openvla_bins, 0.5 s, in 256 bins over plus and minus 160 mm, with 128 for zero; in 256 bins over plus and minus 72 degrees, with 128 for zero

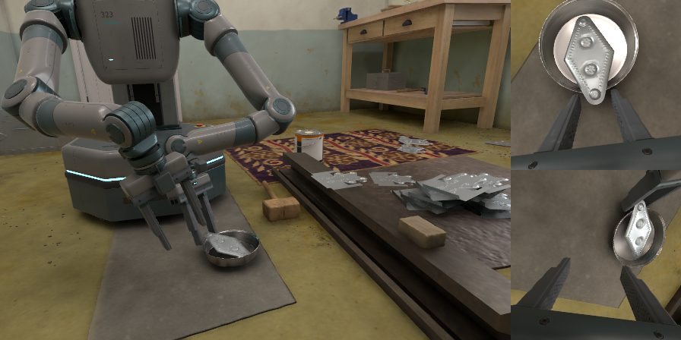R -157 135 719, 28 84 46, 75 -49 45, 80. L -137 185 912, 30 95 11, -55 26 -79, 48. Camera 483, -4 -95 -30

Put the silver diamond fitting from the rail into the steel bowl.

128 128 128 128 128 128 159 119 85 122 128 128 128 160
